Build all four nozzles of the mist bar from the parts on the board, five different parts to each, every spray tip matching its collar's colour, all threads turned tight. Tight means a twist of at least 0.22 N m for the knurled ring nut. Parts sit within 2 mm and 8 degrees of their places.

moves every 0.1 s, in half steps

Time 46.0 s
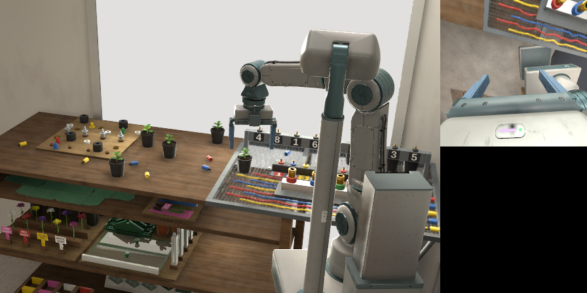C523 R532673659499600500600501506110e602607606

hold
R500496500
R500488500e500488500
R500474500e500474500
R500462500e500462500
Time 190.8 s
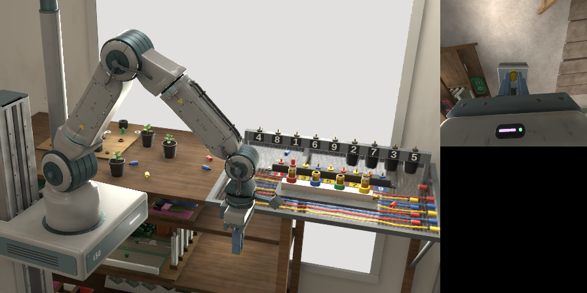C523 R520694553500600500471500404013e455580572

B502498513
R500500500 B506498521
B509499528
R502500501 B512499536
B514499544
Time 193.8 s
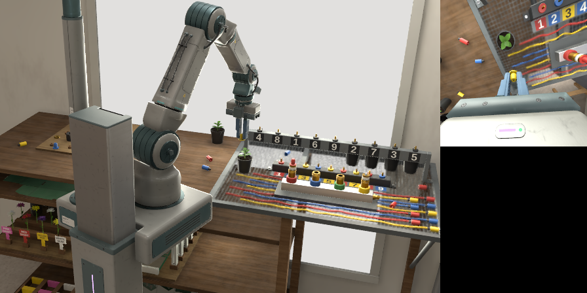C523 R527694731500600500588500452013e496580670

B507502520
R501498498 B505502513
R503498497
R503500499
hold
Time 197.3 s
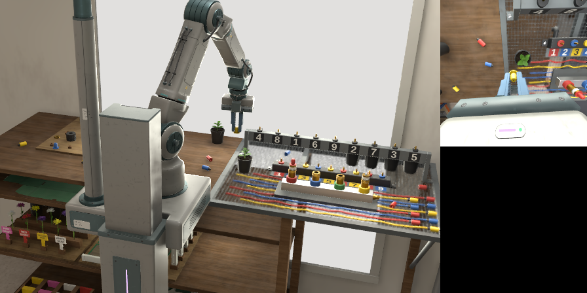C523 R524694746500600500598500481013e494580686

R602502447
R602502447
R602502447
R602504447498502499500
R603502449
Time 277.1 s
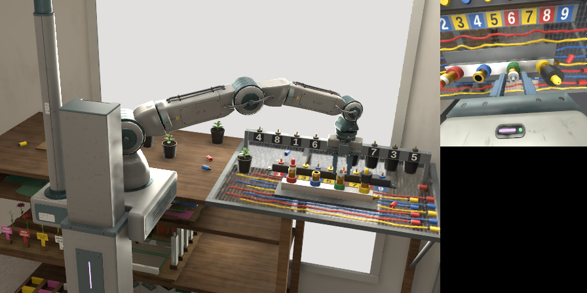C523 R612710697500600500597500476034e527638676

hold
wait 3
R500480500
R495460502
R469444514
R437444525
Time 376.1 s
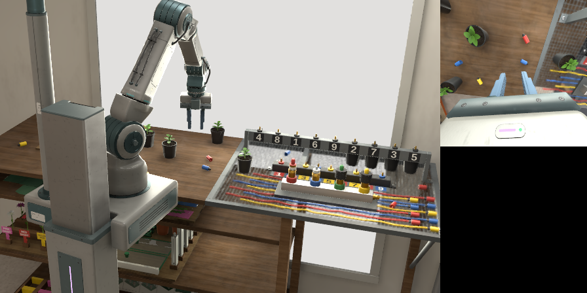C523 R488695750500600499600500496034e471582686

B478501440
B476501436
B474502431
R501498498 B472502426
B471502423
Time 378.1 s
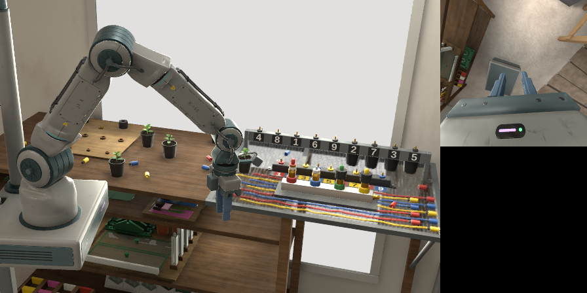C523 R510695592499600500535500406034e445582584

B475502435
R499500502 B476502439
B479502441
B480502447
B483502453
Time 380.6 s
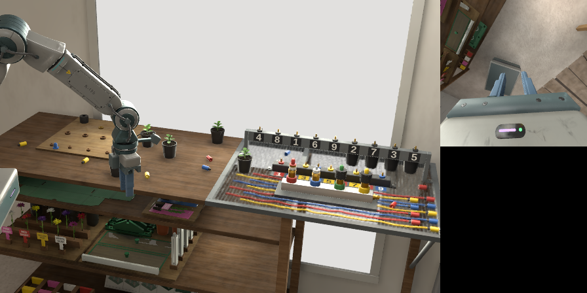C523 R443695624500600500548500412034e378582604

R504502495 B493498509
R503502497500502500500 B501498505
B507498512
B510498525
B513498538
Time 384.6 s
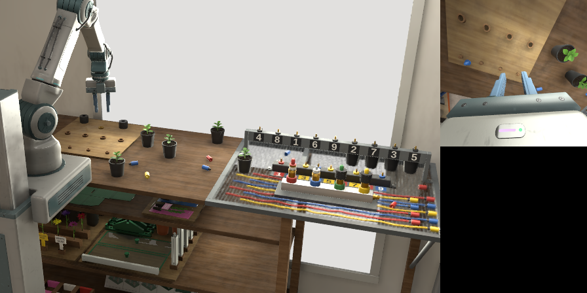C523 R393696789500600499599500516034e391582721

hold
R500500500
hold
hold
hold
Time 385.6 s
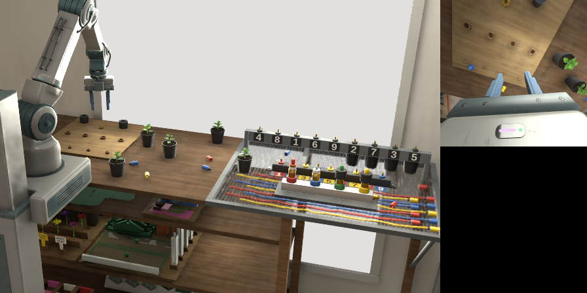C523 R389696797500600499598500518047e391585725

R453504591502494501500
R452506593502494501500
R451506595500492500500
R451506595501492498500
R449506594501492498500
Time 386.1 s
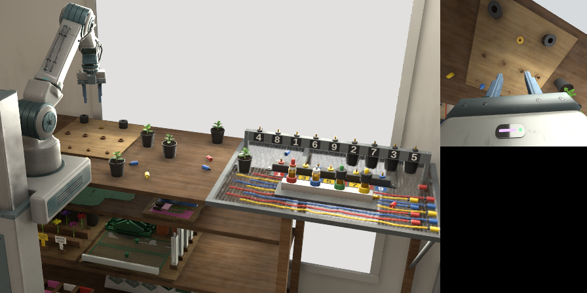C523 R376697822500600500597500525047e386598742

R449506594502492501500
R451512595502492501500
R454522594500494500500
R454536587501494498500
R459552581503494499500
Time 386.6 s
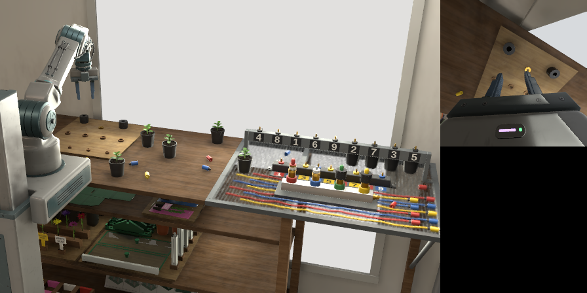C523 R364703845500600499595500531047e376620760

R468568563502494501500
R479580545502494501500
R490570526502494501500
R496550511
R500524504503498499500
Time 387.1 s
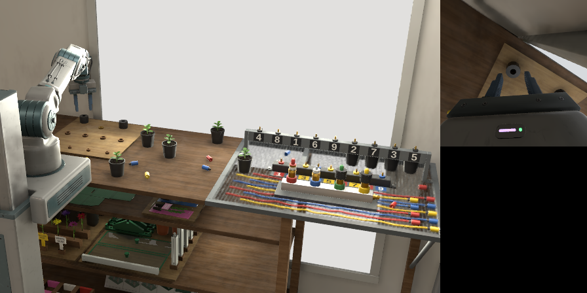C523 R359718854500600500594501535047e369644768

hold
R500500500
hold
hold
R498512499
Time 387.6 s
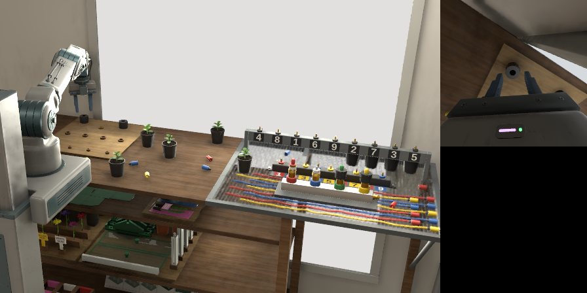C523 R359720854500600501593500536047e369644768

R499524497
R499538497
R501540498
R498534499
R498522499
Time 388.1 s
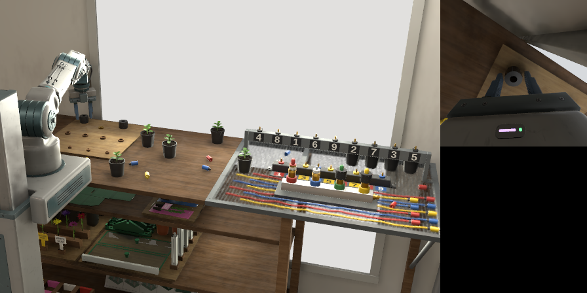C523 R359728854500600500593500536047e368648769

R500512500
hold
hold
hold
R500498500500500500479
hold
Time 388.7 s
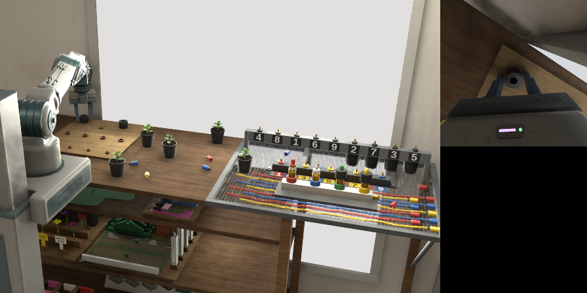C523 R359729854500600500593500536036e368649769

hold
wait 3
R501486498
R500468500
R500440500500498500500
R501420498
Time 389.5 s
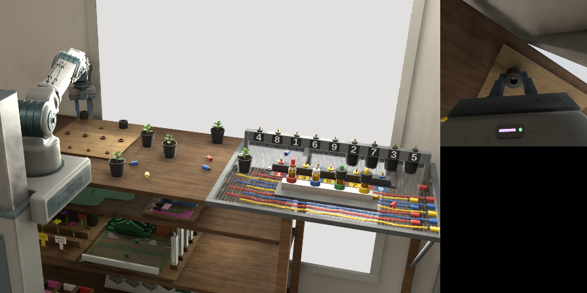C523 R359725854500600500593500536036e368645768

R505400491500494500500
R512394479497490501500
R522400459497486501500e539404466
R532416439500486500500
R542438422500486500500
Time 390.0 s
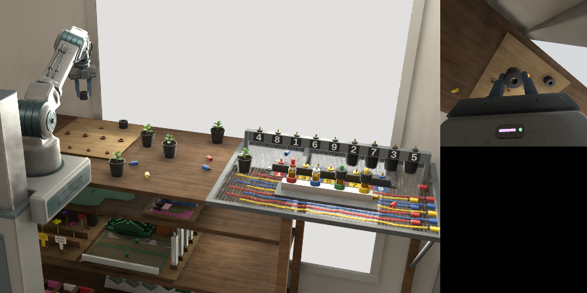C523 R363698846500600500590500545036e376622761

R547458409499486502500
R551480404497484501500
R553490400498484499500
R551496400498484499500
R552498398499484502500
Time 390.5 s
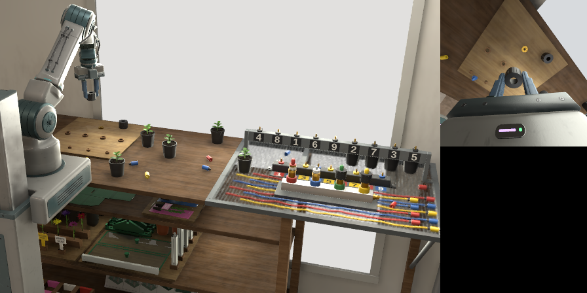C523 R377692821501600500583499556036e388598742

R554500398499486502500
R554500398497486501500
R550500401498486499500
R548500407500488500500
R539498425500490500500
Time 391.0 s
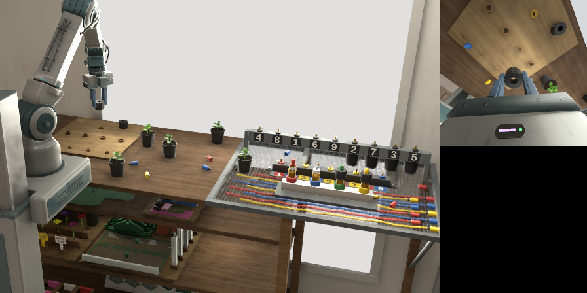C523 R390693795500600501575499566036e394584723

R529498447497492501500
R514500473498494499500
hold
hold
hold
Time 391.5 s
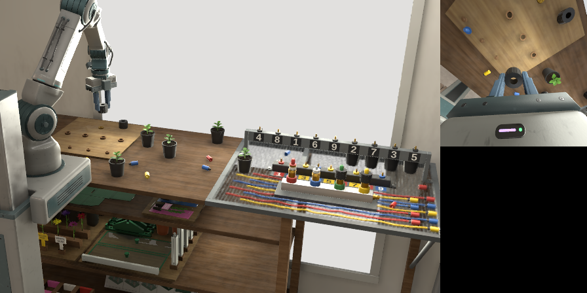C523 R394693788500600500572500570036e395582718

hold
B498500496
B495500488
B491500478
R503498499 B487500469
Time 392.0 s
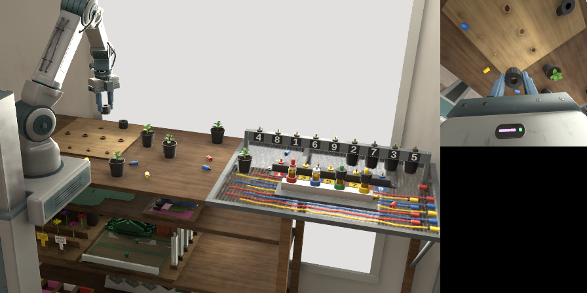C523 R398693784500600500575500567036e396582715

B484501461
B481501453
R501500498 B477501447
B474501441
B472502435
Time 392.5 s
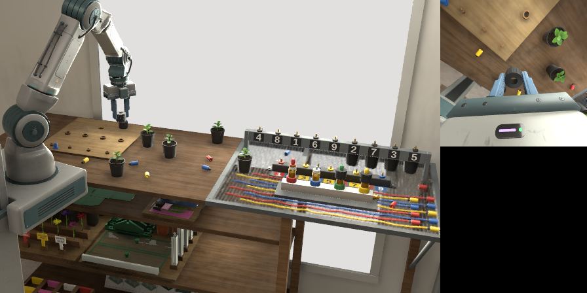C523 R415693767500600500584500554036e401582698

B470502428
R503500499 B468502425
B466502422
R500500500500502500500 B465503418
R500500500 B464503415
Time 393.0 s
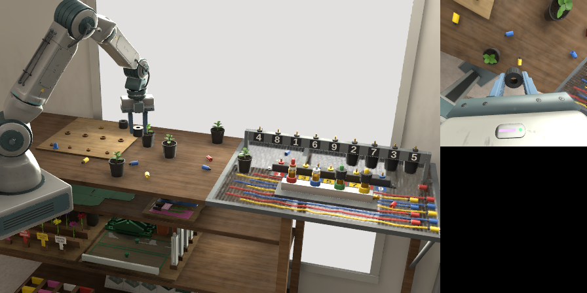C523 R438693727500600500597500524036e404582669

B463503414
B463503415
B464503415
B465503417
B466503421
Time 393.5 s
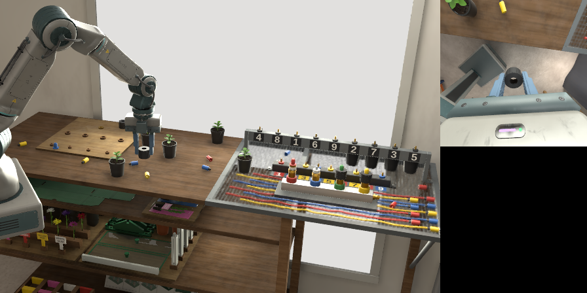C523 R447693682500600500600500493036e397582638

B467503424
B469503429
B471502434
B474502440
R499500502 B476502446
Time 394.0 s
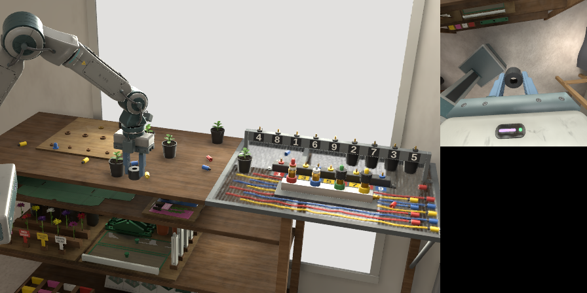C523 R444692646500600500595500469036e384582614

B479502452
B483501461
R501500503 B487501469
R501500503500498500500 B490501476
B493501483
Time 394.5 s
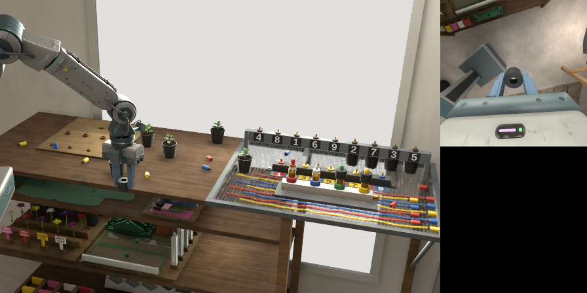C523 R439693629500600500591500458036e375582604

R499500502 B498501491
B506501489
B518501476
R503500499 B532500456
R504502495 B544498436
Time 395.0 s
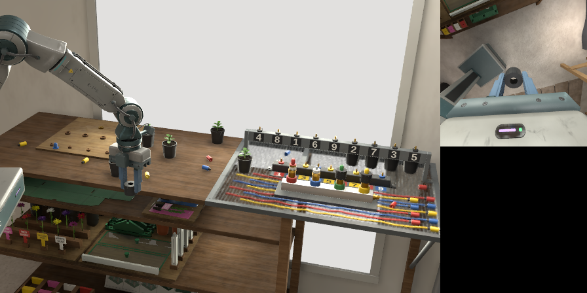C523 R448692621501600500588499452036e380582601

R504502495 B552497424
B556496421
B557495422
B553495426
B546496437
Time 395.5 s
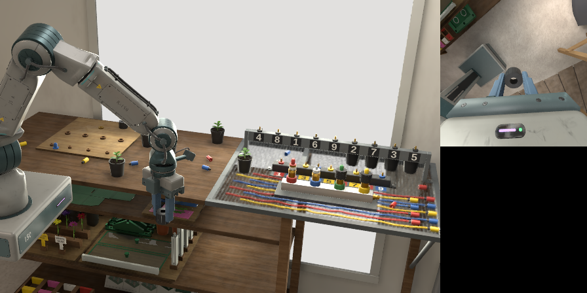C523 R472693587500600500574500433036e402582583

B536497453
B523498470
B510498488
R497498503 B503498504
B503498515
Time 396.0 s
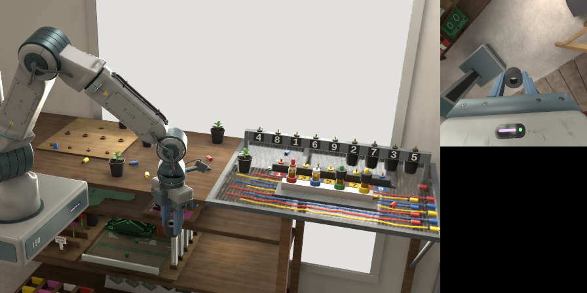C523 R479692572500600500567500426036e409582574

R501500503 B506499523
B509499531
R501500503 B512499538
B515499545
B517499552
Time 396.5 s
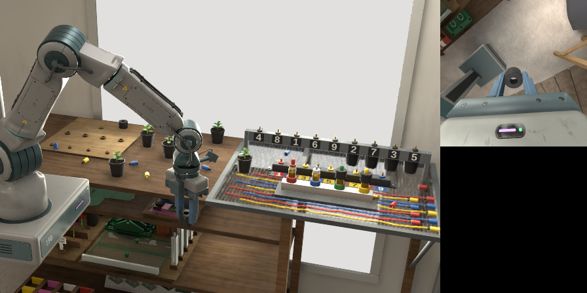C523 R489692587500600500576500435036e418582580

B519500560
B521500567
B522500574
R501500503 B524501579
B526501585
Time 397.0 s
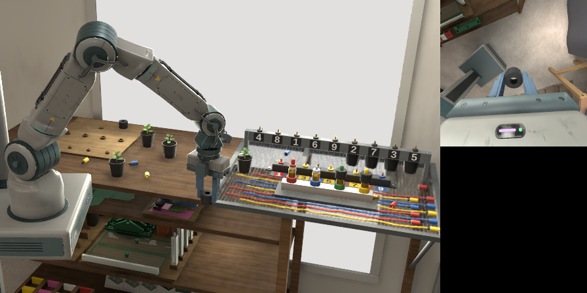C523 R502692618500600500589500454036e434582593

B527501588
B527502592
B528502595
B529502596
B530503595
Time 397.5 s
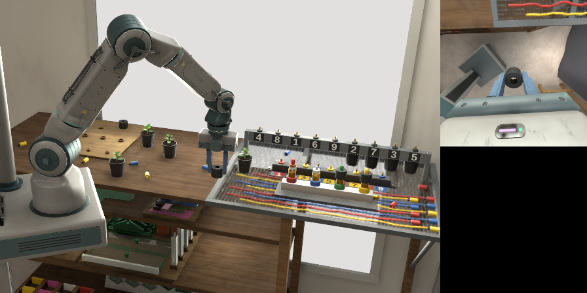C523 R507693661500600500599500483036e449582616

R500500500 B529503596
B529503594
B528503590
B528503587
B526503582
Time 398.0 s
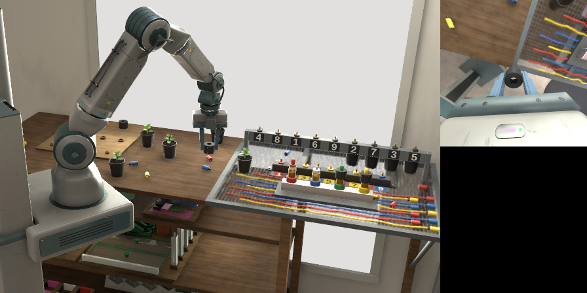C523 R498693704500600500599500514036e458582644

B525503577
B523503571
B521502565
R501500498 B519502557
B517502551
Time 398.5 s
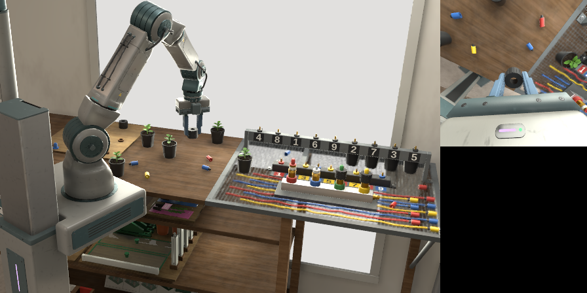C523 R483693734500600500593500538036e457582667

B515502544
B513502536
B510501527
R503500499 B507501520
B504501512
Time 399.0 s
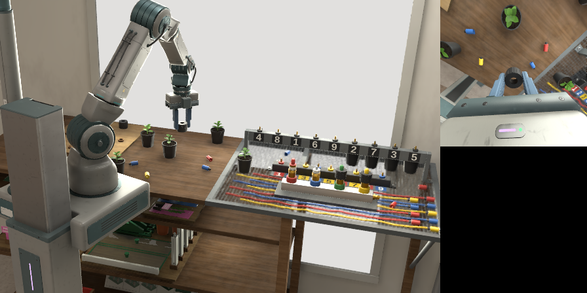C523 R474693746500600500588500547036e456582678

B502501506
R501498498
hold
hold
hold
B500500501
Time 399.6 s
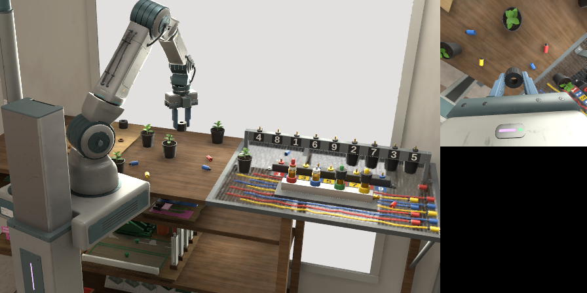C523 R473692747500600500588500548036e455582679

B504500510
B511500527
B519501547
R498502506 B524501558
R497500503 B526501561
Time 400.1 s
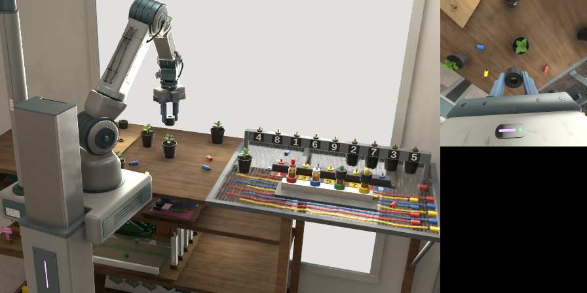C523 R459692763500600500580500561036e452582691

B524501556
B520501547
B513500532
B506500514
R503498497
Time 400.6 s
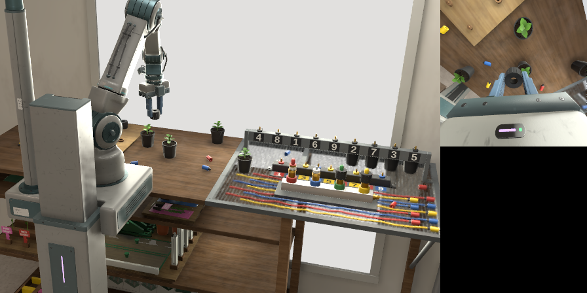C523 R446693775500600500572500570036e447582705

hold
hold
R500500500
hold
hold
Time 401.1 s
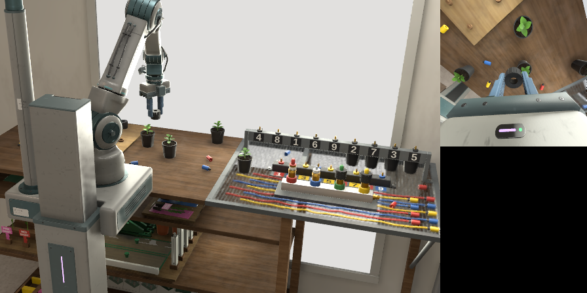C523 R447692775500600500572500570036e447582704

R517500489500496500500 B500500500
R538500478500490500500
R567500464500488500500
R588502454500486500500
R597502447500486500500
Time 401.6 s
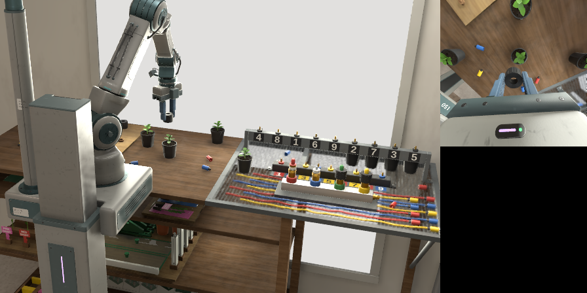C523 R459692768500600500566500575036e452581699

R600502444500486500500
R600502444500484500500
R600502444498484499500
R602502445498484499500
R600502444500482500500
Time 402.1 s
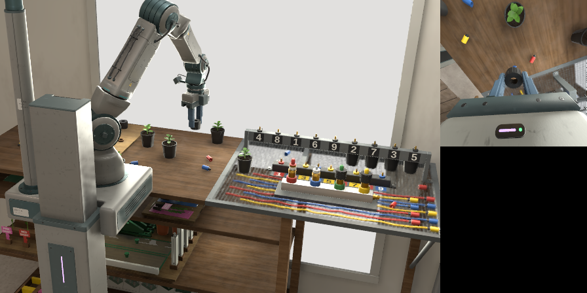C523 R488693752500600500553500585036e461581689

R600502444500482500500
R600502446500482500500
R600502446500482500500
R600502444500482500500e547522462
R600502444500484500500e547526462
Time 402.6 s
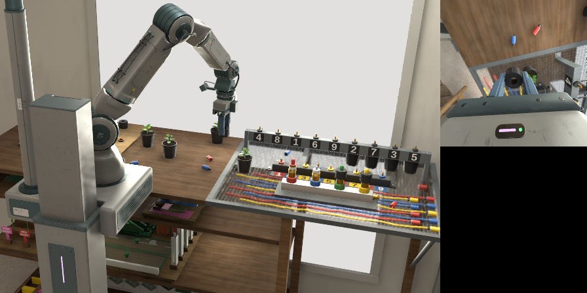C523 R515694738499600500538500592036e472585679

R600504446501484498500e545528466
R600504446499482497500
R600502446498482499500
R600502444500484500500
R600502444500484500500
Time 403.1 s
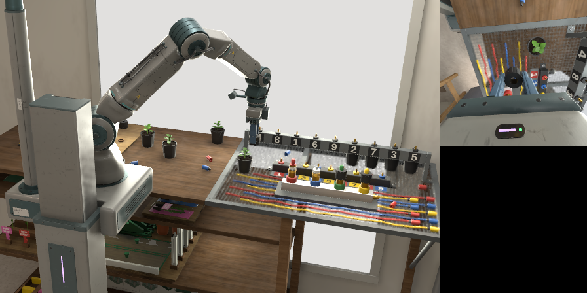C523 R541694723500600500524500597036e484594671

R600502446500484500500
R599502448501486498500
R600504446501486498500
R593504447500486500500
R574506457498488499500
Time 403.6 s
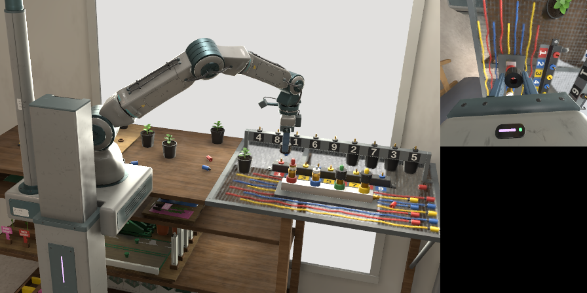C523 R566695710499600500510500599036e495607666

R551508472498490499500
R524506488
R508502497501498498500
hold
hold
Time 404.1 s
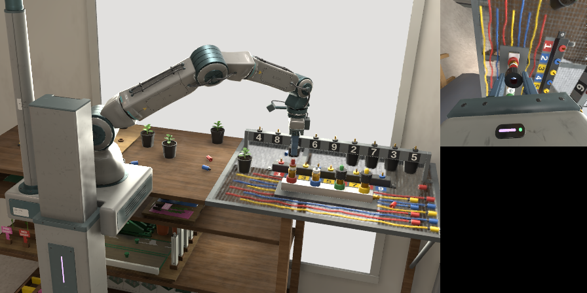C523 R571696707500600500507500600036e499612665

R500516500
R500532500
R498542499
R497540501
R499534502
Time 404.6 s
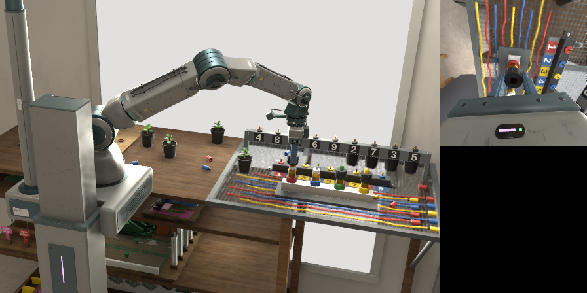C523 R571704707500600500507500600036e500615665

R500530500
R500526500
R498524499
hold
R499506504
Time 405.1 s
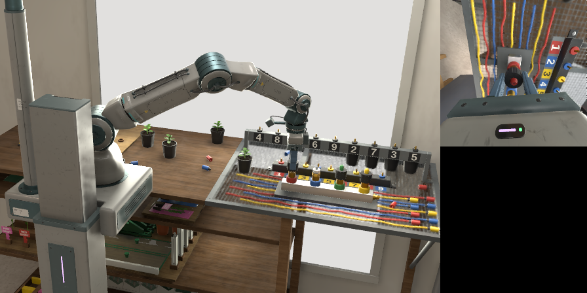C523 R571709707500600500507500600036e502617666

hold
hold
R499504504500542500500
R499504504500586500500
R500504504500608500500e496496522
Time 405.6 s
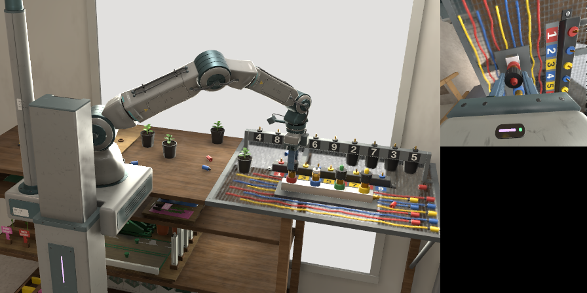C523 R571709707500600500544500590036e501616668

R500504504500610500500
R500504504500610500500
R500504504500610500500
R500504504500610500500
R502502505500610500500
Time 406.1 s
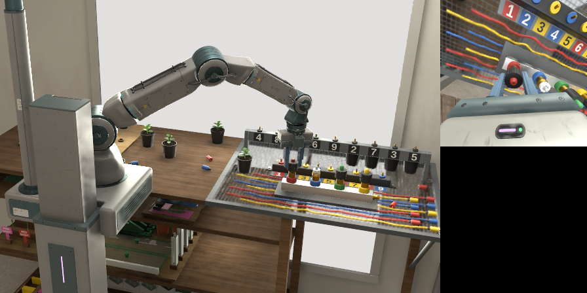C523 R572709707500600500599500513036e499615674

R503502503498610499500
R503502503499610497500
R503502503499610497500
R503502503499610497500
R502502501499610497500
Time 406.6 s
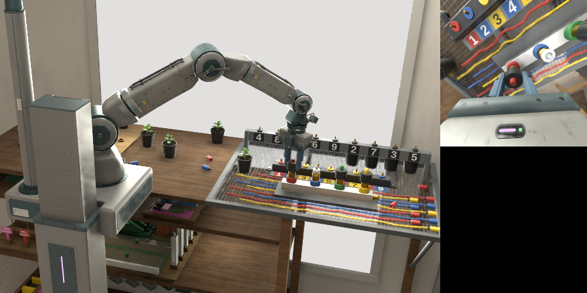C523 R572709707499600500566501425036e497614681

R502500501499610497500
R502500501499610497500
R502500501499610497500
R500500500497610497500
R500500500496608499500e491500524
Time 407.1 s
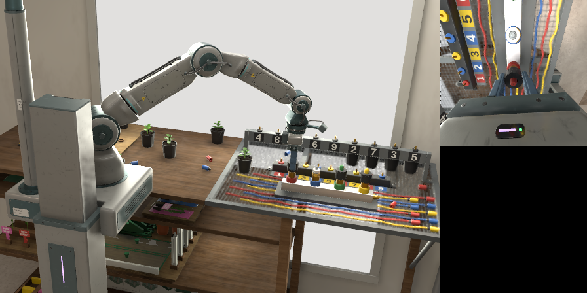C523 R572709707500600501474501404036e495614689

R501500498496608499500
R499500497498608499500
R498500499498608499500
R498500499496608499500
R496500499496610499500
